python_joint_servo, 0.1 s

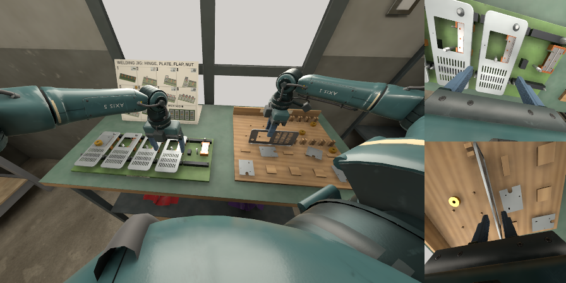R joints 86 81 -91 103 -91 85 143, 401 -438 89, 0 1 -100, -86 51 1, 27. L joints 100 -1 -116 68 -70 71 33, 501 -38 73, 0 0 -100, -51 -86 0, 94. Torso joints 373. Base. Head -25 46. Camera 102 -34 483, 63 -30 -72, -43 -90 0
right.servo_j([1.495, 1.420, -1.585, 1.797, -1.592, 1.482, 2.487])
right.gripper.move(0.027)
left.servo_j([1.748, -0.012, -2.018, 1.192, -1.223, 1.235, 0.572])
left.gripper.move(0.094)
torso.move(0.373)
base.move(0.000, 0.000, 0.000)
head.move(-0.439, 0.799)

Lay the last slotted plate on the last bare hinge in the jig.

right.servo_j([1.487, 1.420, -1.589, 1.799, -1.597, 1.469, 2.488])
